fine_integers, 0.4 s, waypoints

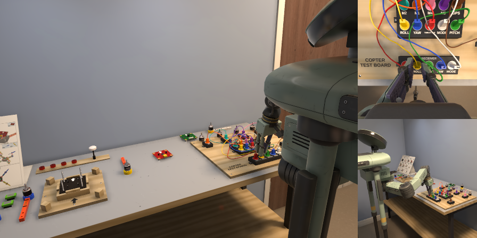R 588 -169 65, 22 0 -98, -1 -100 0, 19. Base. Camera -170 516 539, 88 -35 -31, -39 -92 -5
58784,-16945,6519,31203,-178,3492,1907,0,0,0

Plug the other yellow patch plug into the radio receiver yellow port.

58788,-16938,8409,31207,-163,3481,1909,0,0,1
